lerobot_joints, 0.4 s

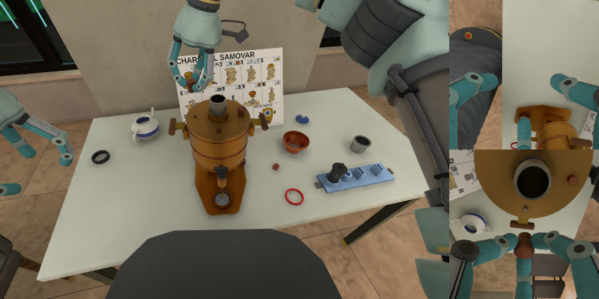R joints 112 5 -88 64 -100 109 46, 534 68 333, -2 24 -97, -95 31 9, 18, tips 0 -17 146, 15 9 146, -15 8 146. L joints 123 67 -88 129 -109 134 63, 314 309 309, 0 0 -100, 70 72 0, 68, tips 0 42 146, 36 -21 146, -36 -21 147. Torso joints 257. Base. Camera 105 1 571, 67 -1 -74, -2 -100 0
{"right_j1.pos": 111.7, "right_j2.pos": 4.6, "right_j3.pos": -88.5, "right_j4.pos": 64.1, "right_j5.pos": -99.7, "right_j6.pos": 109.4, "right_j7.pos": 46.2, "right_grip.pos": 13, "right_thumb_x.pos": 0.0, "right_thumb_y.pos": -16.6, "right_thumb_z.pos": 145.8, "right_index_x.pos": 14.8, "right_index_y.pos": 8.6, "right_index_z.pos": 145.8, "right_middle_x.pos": -15.1, "right_middle_y.pos": 8.2, "right_middle_z.pos": 146.1, "left_j1.pos": 123.0, "left_j2.pos": 66.6, "left_j3.pos": -87.9, "left_j4.pos": 129.4, "left_j5.pos": -108.6, "left_j6.pos": 134.1, "left_j7.pos": 63.4, "left_grip.pos": 48, "left_thumb_x.pos": 0.0, "left_thumb_y.pos": 41.6, "left_thumb_z.pos": 146.0, "left_index_x.pos": 36.3, "left_index_y.pos": -21.1, "left_index_z.pos": 146.2, "left_middle_x.pos": -36.2, "left_middle_y.pos": -20.8, "left_middle_z.pos": 146.5, "t1.pos": 256.8, "forward.pos": 0.0, "left.pos": 0.0, "turn_left.pos": 0.0}

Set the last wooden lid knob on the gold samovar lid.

{"right_j1.pos": 108.5, "right_j2.pos": 5.8, "right_j3.pos": -88.3, "right_j4.pos": 68.3, "right_j5.pos": -100.9, "right_j6.pos": 106.1, "right_j7.pos": 49.9, "right_grip.pos": 2, "right_thumb_x.pos": 0.0, "right_thumb_y.pos": -4.2, "right_thumb_z.pos": 139.6, "right_index_x.pos": -0.1, "right_index_y.pos": 0.5, "right_index_z.pos": 137.9, "right_middle_x.pos": 0.8, "right_middle_y.pos": -0.8, "right_middle_z.pos": 137.1, "left_j1.pos": 123.0, "left_j2.pos": 66.6, "left_j3.pos": -87.9, "left_j4.pos": 129.4, "left_j5.pos": -108.6, "left_j6.pos": 134.1, "left_j7.pos": 63.4, "left_grip.pos": 48, "left_thumb_x.pos": 0.0, "left_thumb_y.pos": 41.4, "left_thumb_z.pos": 146.0, "left_index_x.pos": 36.7, "left_index_y.pos": -21.2, "left_index_z.pos": 146.3, "left_middle_x.pos": -36.8, "left_middle_y.pos": -20.9, "left_middle_z.pos": 146.6, "t1.pos": 256.8, "forward.pos": 0.1, "left.pos": 0.2, "turn_left.pos": 0.0}
